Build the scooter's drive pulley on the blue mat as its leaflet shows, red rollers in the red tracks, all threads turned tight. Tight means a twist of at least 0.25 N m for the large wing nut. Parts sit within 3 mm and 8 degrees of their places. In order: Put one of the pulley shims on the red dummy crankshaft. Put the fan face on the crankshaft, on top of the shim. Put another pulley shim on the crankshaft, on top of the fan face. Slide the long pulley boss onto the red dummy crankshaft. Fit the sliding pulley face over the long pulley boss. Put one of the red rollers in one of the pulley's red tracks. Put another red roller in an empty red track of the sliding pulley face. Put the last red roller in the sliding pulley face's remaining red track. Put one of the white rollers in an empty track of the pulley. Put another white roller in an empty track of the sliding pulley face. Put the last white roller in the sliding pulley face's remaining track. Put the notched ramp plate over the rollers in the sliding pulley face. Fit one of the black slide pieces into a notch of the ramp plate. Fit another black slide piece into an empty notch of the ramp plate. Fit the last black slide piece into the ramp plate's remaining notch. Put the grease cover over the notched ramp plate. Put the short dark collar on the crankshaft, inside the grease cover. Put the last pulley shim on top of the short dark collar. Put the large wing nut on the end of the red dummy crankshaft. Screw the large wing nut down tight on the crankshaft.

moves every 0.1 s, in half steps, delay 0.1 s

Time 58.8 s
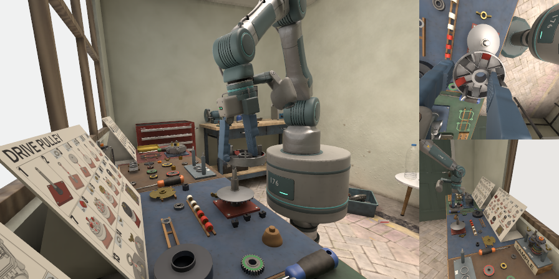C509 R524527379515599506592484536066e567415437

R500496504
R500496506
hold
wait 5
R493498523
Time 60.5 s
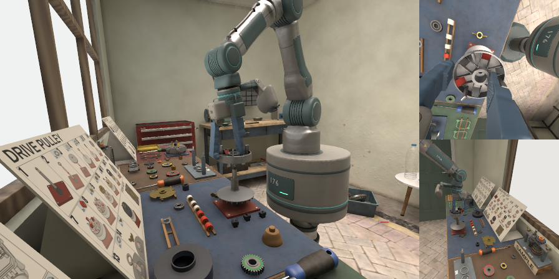C509 R518530394514599506592485537066e566413444

R501544503
R501534503
R502522501
R502514501
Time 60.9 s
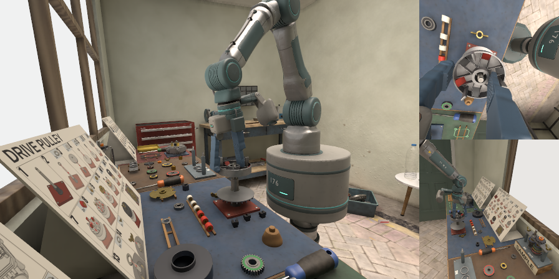C509 R518540394514599506592485537066e563416441

R501510503
R501504503
hold
hold
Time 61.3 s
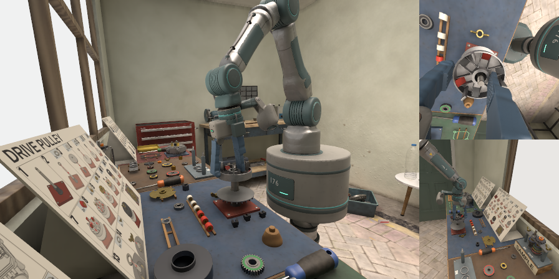C509 R518542394514599506592485537066e562417440

hold
hold
R501516503
R501534503
R501538503
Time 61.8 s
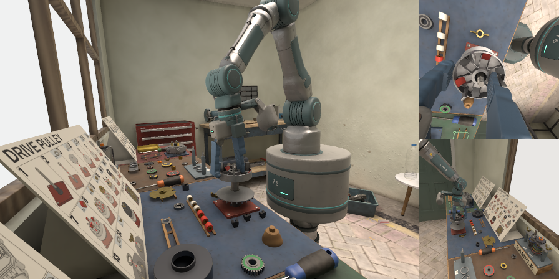C509 R518544394514599506592485537066e561417439

R501526503
R501510503
R501502503
hold
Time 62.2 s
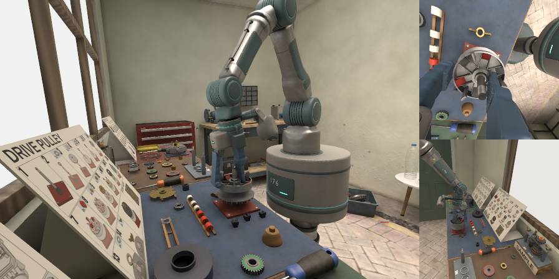C509 R518550394514599506592485537066e558419436

hold
R501498503500500500510
R501496503500500500507
hold
hold
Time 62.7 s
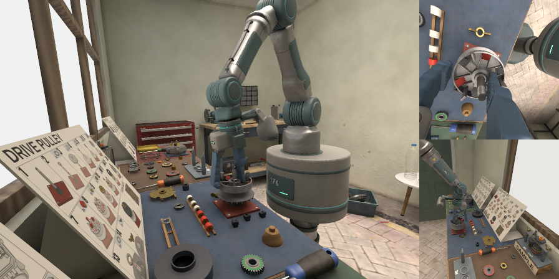C509 R518550394514599506592485537076e558420436

R501490503
R503476503
R502452501
R501428498
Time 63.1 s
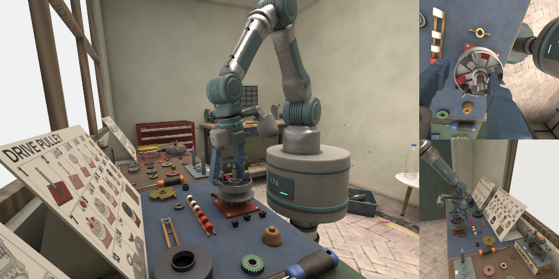C509 R518547394514599506592485537073e559419437

R493412486
R482410471
R469426448499500502500
R455446425498500504500
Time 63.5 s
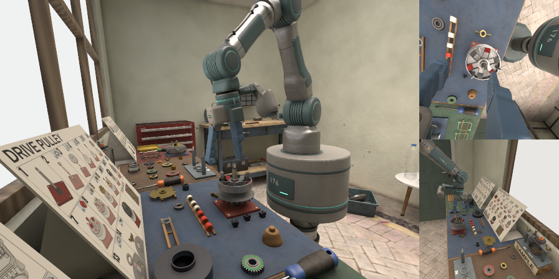C509 R515531390514599506592485537073e564415441

R447474409497500507500
R442500400496502509500
R446526406496502509500
R452550422
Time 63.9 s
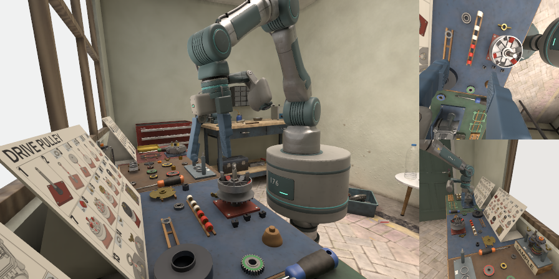C509 R505527372509600504593490536073e559420433

R466574445496500505500
R480596466497500503500
R492600484
R497592497
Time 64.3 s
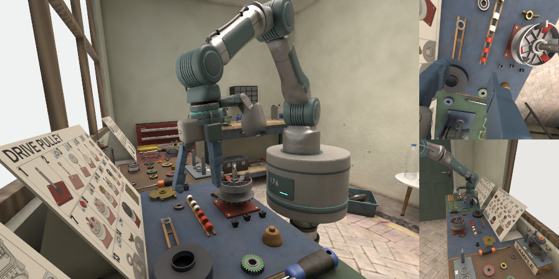C509 R498545361507600503593492536073e550434420

R499572502
R500550504
R501528503
hold
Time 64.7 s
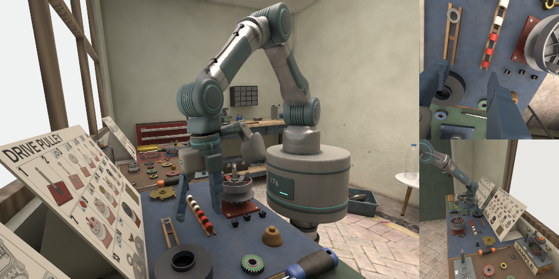C509 R498556360507600503593493537073e547438417

R501500503
hold
hold
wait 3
R497516514500500500460
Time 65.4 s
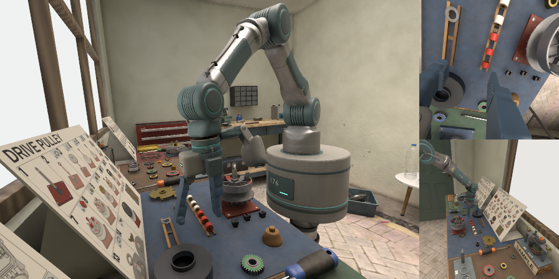C509 R498557361507600503593493536073e547438417

R493534523500500500460
R493544523500500500460
R497538514500500500465
R500528506
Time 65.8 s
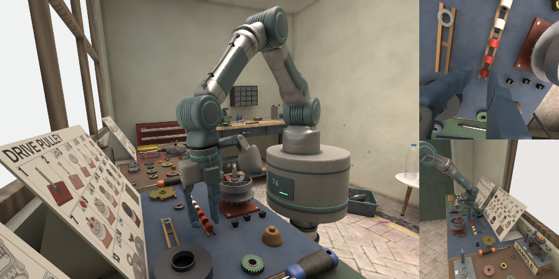C509 R497565364507600503593493536033e544441416

R498520504
hold
hold
R501496503
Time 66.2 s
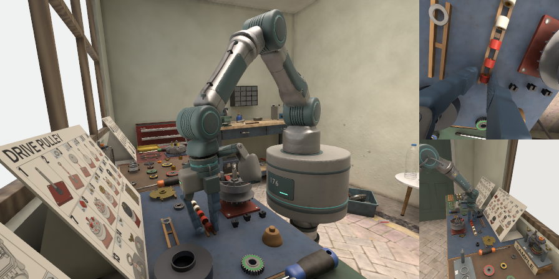C509 R496568364507600503593493536024e543443415

R501498503
hold
hold
hold
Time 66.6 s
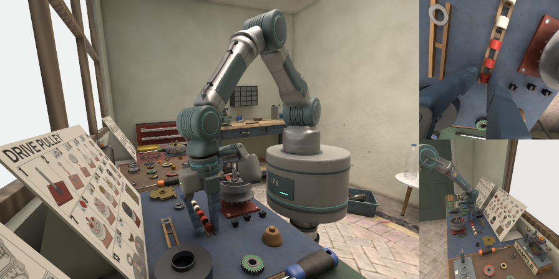C509 R496568364507600503593493536024e543443415

R501496503500500500487
hold
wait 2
R501498503
hold
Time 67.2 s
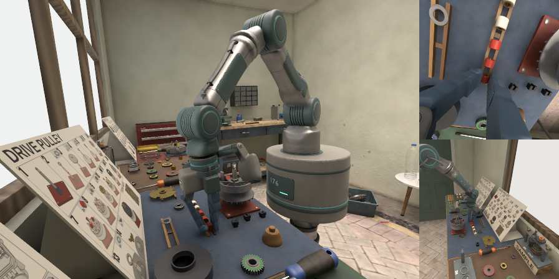C509 R496568364507600503593493536014e543443415

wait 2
R501476503
R501452503500498500500
R505422509499488502500
R511408520500474500500
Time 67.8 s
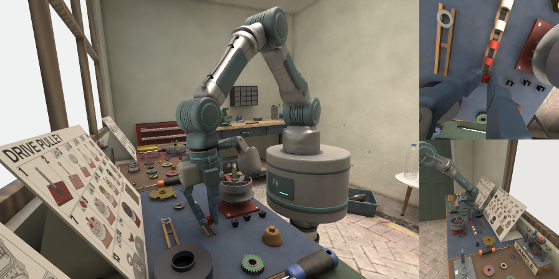C509 R496562364506600503592493538014e544441417

R524406542500462500500
R534420564501456498500
R542440576501456498500
R543456578501458498500
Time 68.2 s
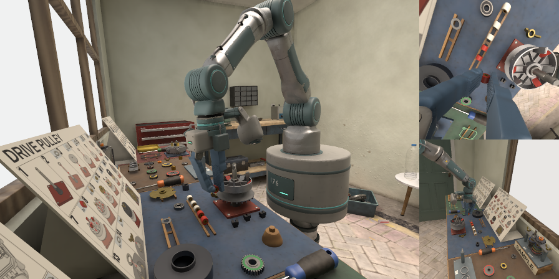C509 R503544375505600504577494564014e554425428

R537472567501468498500
R528486553501476498500
R517504533503486499500
R510514517502490501500
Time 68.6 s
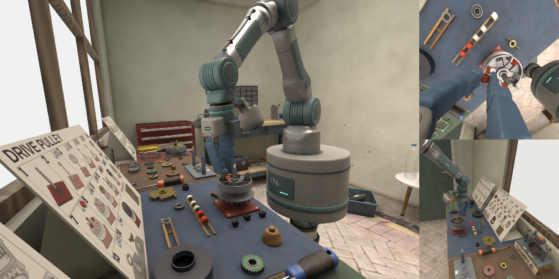C509 R508541386505600505564493577014e559419435

R506512507
R503504503
hold
hold
hold
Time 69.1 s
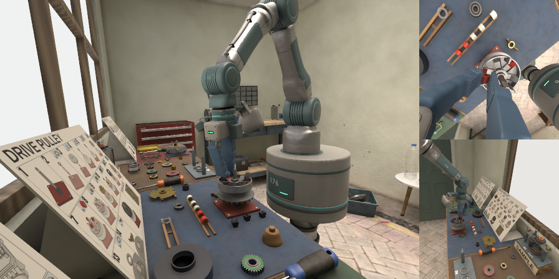C509 R509543386504600506562493578014e559420435

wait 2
R503512503500498500500
R503526503500494500500
R503530503
R503524503
R503512503
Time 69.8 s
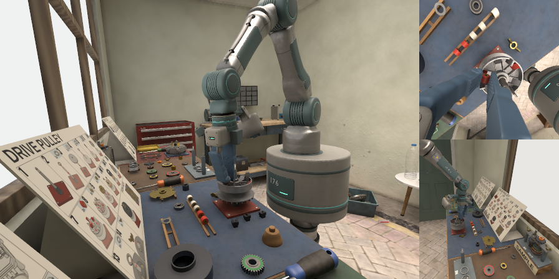C509 R509548387504600506560493580014e557421433

hold
hold
hold
R501498503498500499510
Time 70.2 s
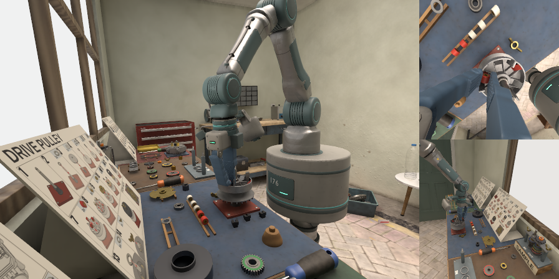C509 R509549387504600506560493580014e557422433

hold
R501498503500500500500
hold
R502496501
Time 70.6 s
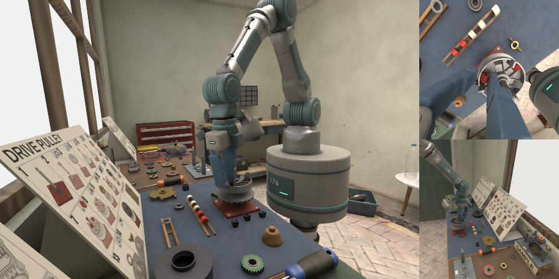C509 R509549387504600506560493580025e557422433

R501490503
R499482502
R500478500
R499482497
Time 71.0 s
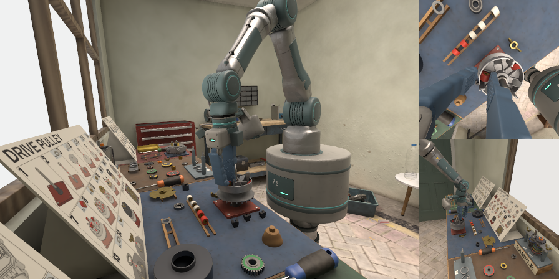C509 R509547387504600506560493580025e558421433

R499496497
R498508499
R500514500
R501510503
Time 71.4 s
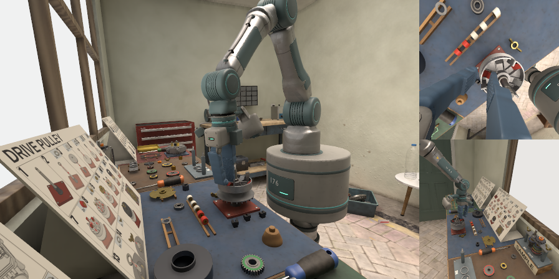C509 R509547386504600506560493580025e558421433

R504504506
R507498509
R505492509
R502482505
